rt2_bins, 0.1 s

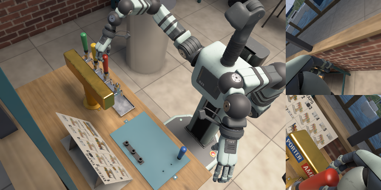R 472 -412 376, -1 0 -100, 98 20 -1, 24, tips 11 20 104, 20 57 106, 5 56 105, -8 35 49. L 498 301 543, 1 0 -100, -66 -75 -1, 81, tips 13 10 103, 18 -89 104, 3 -89 105, -11 -90 102. Base. Camera 862 337 1237, -39 -43 -81, -80 60 7

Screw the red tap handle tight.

0 128 128 128 128 127 84 227 128 128 128 128 128 128 128 128 128 128 128 128 128 128 128 128 128 128 0 128 128 128 128 128 128 128 128 128 128 128 128 128 128 128
